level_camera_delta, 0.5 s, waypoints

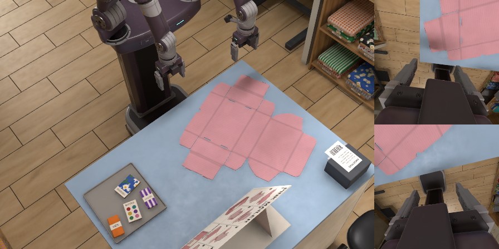R -162 1413 1157, 0 100 0, -80 0 -60, 94. L 138 1390 1269, 0 100 0, -80 0 -60, 94. Base. Camera 1584, -6 83 55, 100 7 0

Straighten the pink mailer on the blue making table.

R501500502500500500500 L501500502500500500500 B517461531
